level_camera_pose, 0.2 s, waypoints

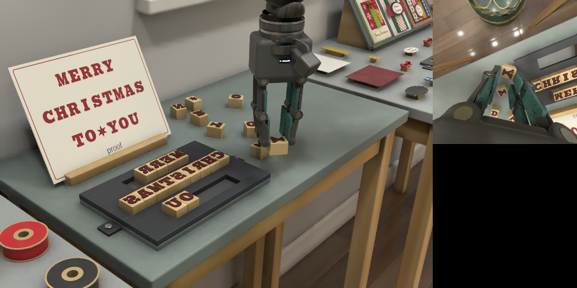R 98 361 773, 1 100 0, -99 1 -15, 27. Camera 1195, 1 45 89, 100 -2 0
R525590443501600500401501485027

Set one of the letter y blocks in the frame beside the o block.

R514590433501600500402501522000
